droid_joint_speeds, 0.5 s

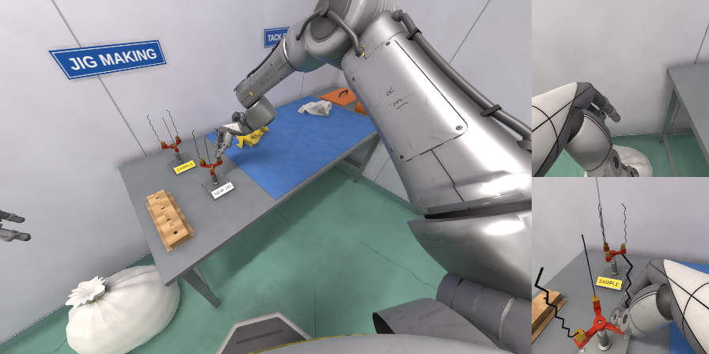R joints 117 24 -140 71 -138 -30 -42, 693 56 137, -32 50 -81, 86 50 -4, 0, tips 18 47 133, 18 56 136, 7 48 68, -11 47 60. L joints 58 121 -77 115 -94 35 -106, 465 526 163, 19 -35 -92, -69 -72 13, 49, tips 11 -6 134, 16 -96 136, 7 -47 80, -11 -43 71. Torso joints 652. Base. Camera 135 -13 553, 69 -14 -71, -20 -98 0

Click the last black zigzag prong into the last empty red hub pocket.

[0.01, 0.00, 0.00, 0.00, 0.00, 0.00, 0.01, 0.71, -0.020, -0.129, 0.043, -0.021, 0.133, 0.050, 0.000, -0.003, 0.022, 0.000, -0.006, 0.021, 0.00, 0.00, 0.00, 0.00, 0.00, 0.00, 0.00, 0.53, 0.000, 0.000, 0.000, 0.000, 0.000, 0.000, 0.000, 0.000, 0.000, 0.000, 0.000, 0.000, 0.000, 0.000, 0.000, 0.000]
